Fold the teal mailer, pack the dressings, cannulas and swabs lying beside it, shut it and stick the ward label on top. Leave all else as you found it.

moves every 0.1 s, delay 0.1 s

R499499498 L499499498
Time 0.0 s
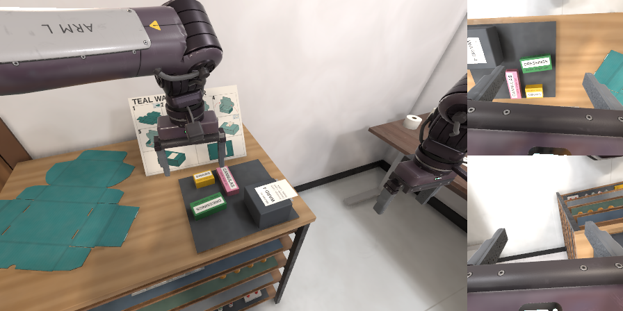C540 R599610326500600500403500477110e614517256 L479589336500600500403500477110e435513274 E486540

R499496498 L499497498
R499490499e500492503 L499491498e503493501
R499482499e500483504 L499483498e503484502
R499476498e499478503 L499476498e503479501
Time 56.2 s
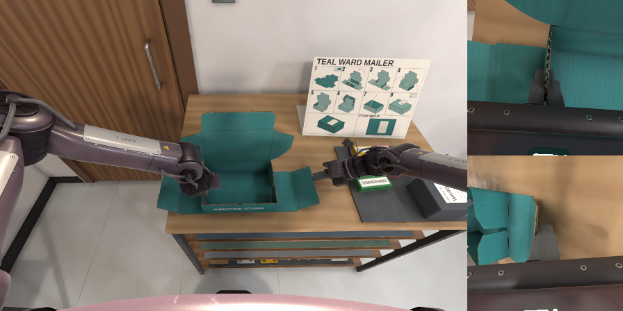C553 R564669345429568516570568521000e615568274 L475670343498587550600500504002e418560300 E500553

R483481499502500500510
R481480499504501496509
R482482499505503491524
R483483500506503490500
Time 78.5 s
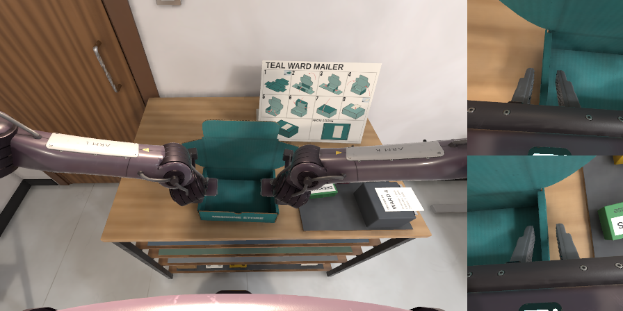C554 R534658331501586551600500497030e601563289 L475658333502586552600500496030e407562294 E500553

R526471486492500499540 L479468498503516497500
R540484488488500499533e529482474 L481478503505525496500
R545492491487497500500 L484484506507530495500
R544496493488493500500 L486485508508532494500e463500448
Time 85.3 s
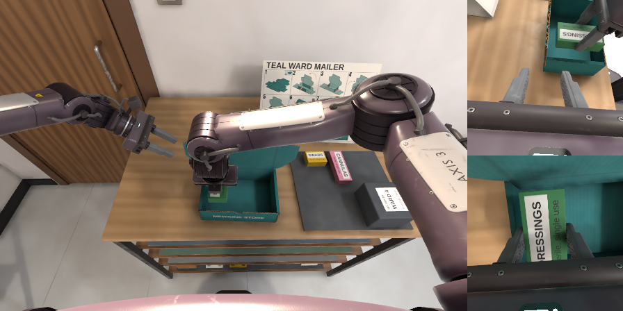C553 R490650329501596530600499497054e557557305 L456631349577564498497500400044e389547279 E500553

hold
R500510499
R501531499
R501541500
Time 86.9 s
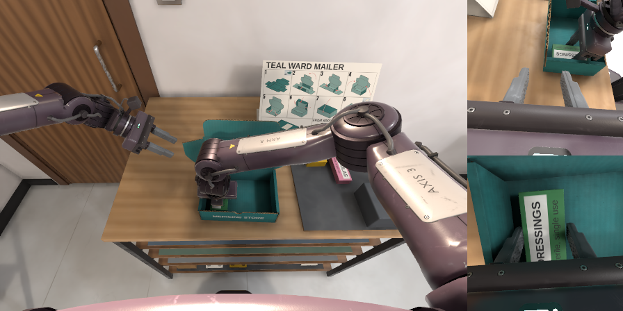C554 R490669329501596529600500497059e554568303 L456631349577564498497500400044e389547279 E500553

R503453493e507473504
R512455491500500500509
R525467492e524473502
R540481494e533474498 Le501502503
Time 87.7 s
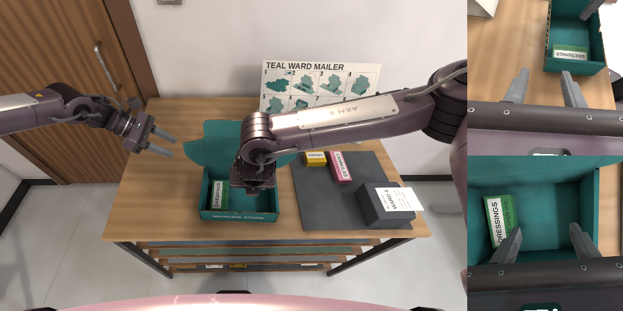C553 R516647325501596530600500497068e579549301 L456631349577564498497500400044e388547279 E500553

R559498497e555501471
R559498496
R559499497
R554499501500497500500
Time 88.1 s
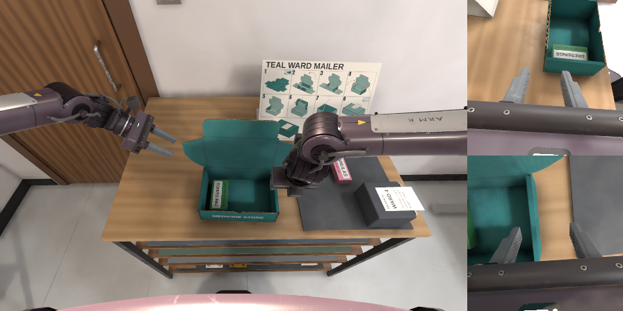C553 R542646324501596529600500497068e604548288 L456631349577564498497500400044e388547279 E500553

R546499507500490500500
R535499515500482499500
R522499524500474499500e509496487
R514500529500469500500e502496497
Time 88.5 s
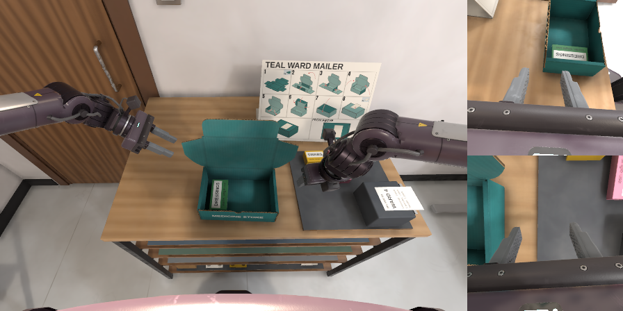C553 R560646330495596529598500518068e619549272 L455631349577564498497500400044e387548279 E500553

R512500531500467500500e498497503
R512499530500466500500e493496510
R512498530500465500500
R512499530501465500500
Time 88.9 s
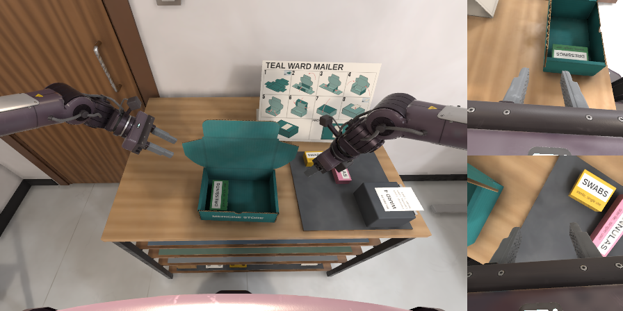C553 R566647343482596522577500564068e619548272 L456631349577564498497500400044e388548279 E500553

R513500529501466500500
R513500529500466500500
R513499529500466499500e468502533
R512502526500469499500e463510533
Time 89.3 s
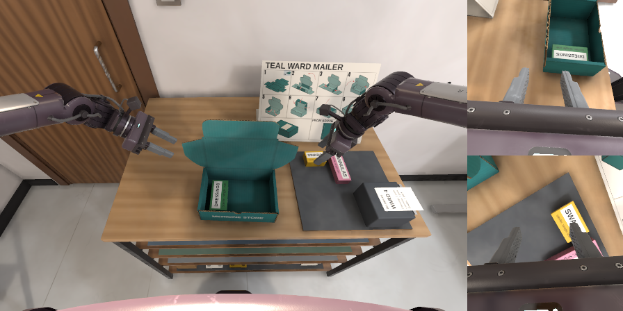C553 R571647355473596512540500591068e610546282 L456631349577564498497500400044e388548279 E500553

R510507522500473500500
R508514515501480500500
R504523508501490500500
R502523501501497500500
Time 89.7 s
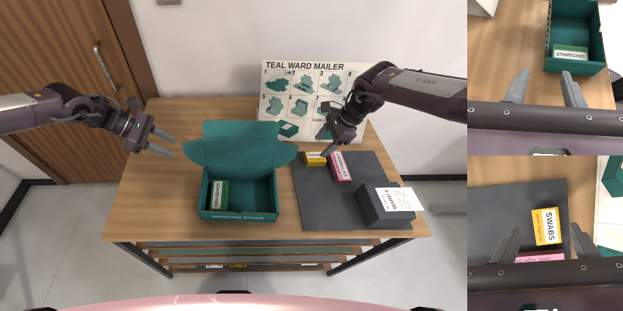C554 R576652366471596500499500600068e596550293 L456631349577564498497500400044e388547278 E500553

R501511499501499500500
hold
hold
hold
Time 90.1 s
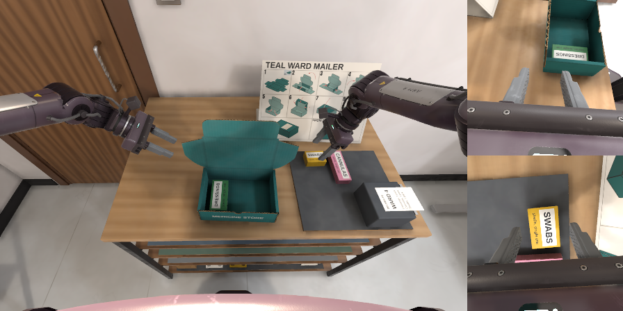C554 R576656367471596500497499600068e592554295 L456631349577564498497500400044e387547278 E500553

hold
hold
R501499497
hold
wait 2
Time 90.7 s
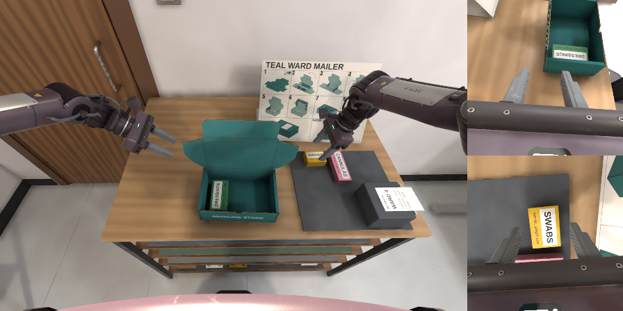C554 R576656366471596500497499600068e593554295 L456631349577564498497500400044e388547278 E500553

R499512498
R499525499
R499529499500499500500
R499526498500499499475
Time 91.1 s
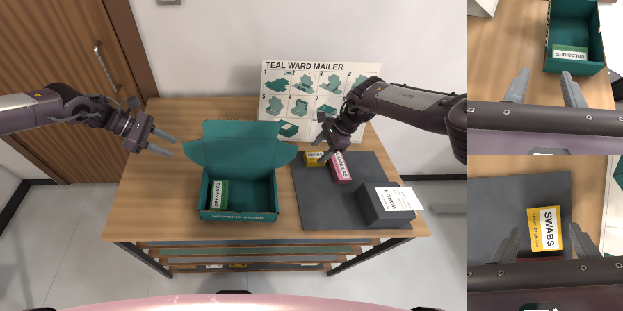C553 R576662367471596500497500600068e591558296 L456631349577564498497500400044e388547279 E500553

R499515498
R500503498
hold
hold
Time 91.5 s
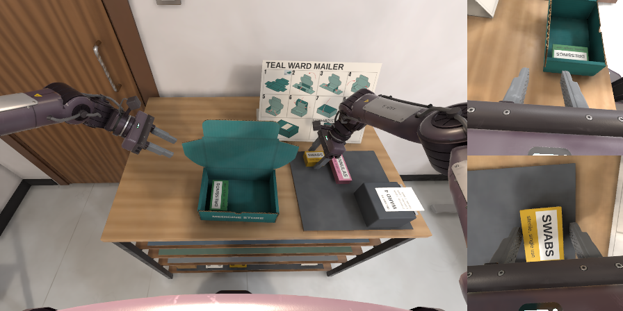C554 R576669366472596499496500600062e587564297 L456631349577564498497500400044e388547278 E500553

R500499498
R500497498
R500484498500500500493
R500469498500501500504
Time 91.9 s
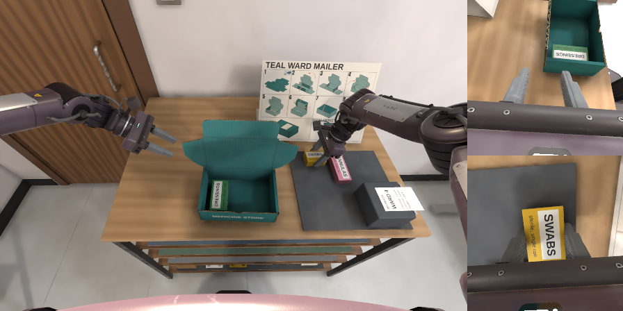C554 R576669366472596499496500600049e587563297 L456631349577564498497500400044e388547278 E500553

R500458496
R499455494500503501500
R496463489500510501500
R493475482499517500500
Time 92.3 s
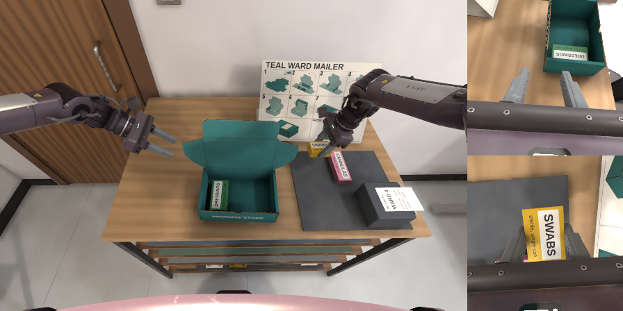C554 R575653366471596501499499600049e595551294 L456631349577564498497500400044e388547278 E500553

R490487475499525500500
R488495471500530500500
R488498470501532500500
R488499470501533501500
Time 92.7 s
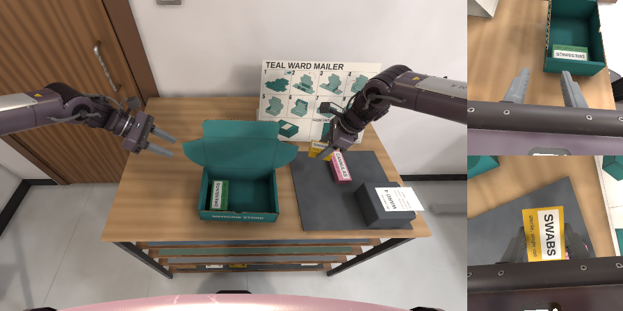C554 R571646356474596510534500594049e610548282 L456631349577564498497500400044e388547278 E500553

R487499470500532501500
R487499470499532501500
R488500470500532500500
R488500469500533500500
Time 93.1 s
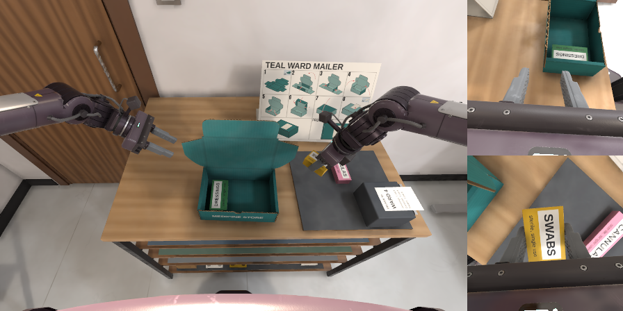C553 R566646344481596522575500566049e619551271 L456631349577564498497500400044e388548279 E500553

R489500468500533501500
R488500469500532500500e496501505
R483500473500528500500e491499516
R475500480500523500500
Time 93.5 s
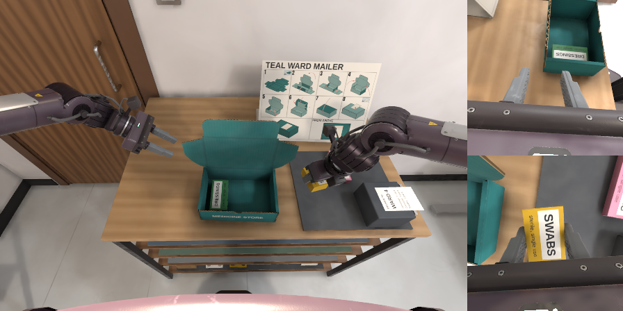C553 R560646330494595529598500521049e621552269 L456631349577564498497500400044e388548279 E500553

R463502489499514500500
R452503497499507500500
R447504501
R445503503e452505539
